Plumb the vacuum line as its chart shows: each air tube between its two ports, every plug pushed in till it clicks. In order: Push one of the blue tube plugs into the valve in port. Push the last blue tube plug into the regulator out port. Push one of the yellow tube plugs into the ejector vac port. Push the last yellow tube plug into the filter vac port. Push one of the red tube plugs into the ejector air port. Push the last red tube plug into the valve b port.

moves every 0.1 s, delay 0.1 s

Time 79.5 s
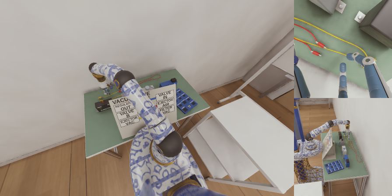C554 R421664385507600503407507463087t500383622i517510646m484509647e477579332 E478554

R500500500 B500542500
B500536500
B501528499
B500519499
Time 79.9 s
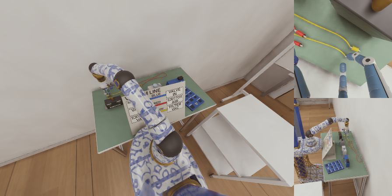C554 R421664385507600503407508463087t500383622i517510646m484509647e478579332 E478554

hold
hold
hold
hold
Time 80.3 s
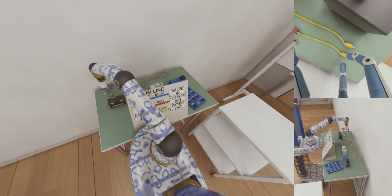C554 R421664385507600503407507463087t500383622i517510646m484509647e477579332 E478554

hold
hold
hold
hold
